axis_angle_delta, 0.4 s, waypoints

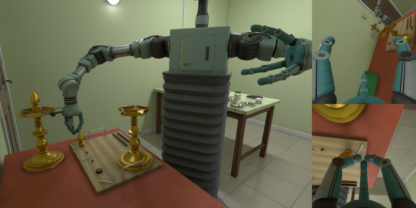R 359 -558 83, -2 0 -100, -79 -61 1, 7, tips 0 -15 146, 9 5 147, -9 4 147. L 411 223 452, 25 -96 -11, -88 -18 -43, 142, tips 0 82 147, 71 -41 147, -71 -41 147. Base. Camera 974 185 459, -88 -40 -25, -41 91 1

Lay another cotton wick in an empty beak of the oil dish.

right position: 0.7 0.2 -1.4; rotation: -0.39 -0.47 0.80 0.8; gripper: 0.8; thumb: 0.0 0.1 -0.1; index: 0.0 0.0 0.0; middle: 0.0 0.0 0.0
left position: 0.0 0.0 0.1; rotation: -0.41 -0.91 -0.02 0.1
base: 0.0 0.0 0.0
